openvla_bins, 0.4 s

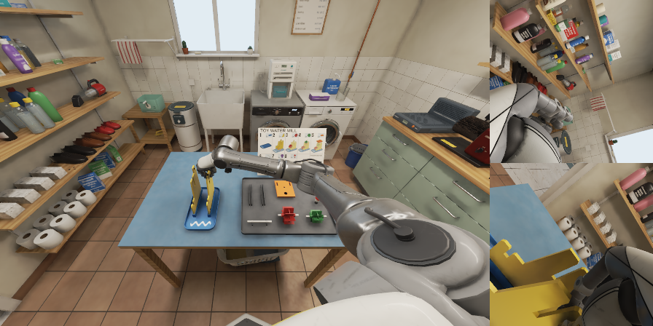R -182 62 818, -4 52 85, -99 6 -9, 1, tips 17 40 134, 25 57 136, 6 57 134, -12 54 131. L -513 -31 201, 34 -73 60, 89 5 -45, 104, tips 9 10 133, 25 -112 135, 6 -113 135, -11 -113 131. Base. Head -26 41. Camera 1578, 0 -76 -65

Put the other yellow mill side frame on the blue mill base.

127 138 132 130 129 127 0 128 128 128 128 128 128 128 128 128 128 128 128 128 128 128 128 128 128 255 128 128 128 128 128 128 128 128 128 128 128 128 128 128 128 128 128
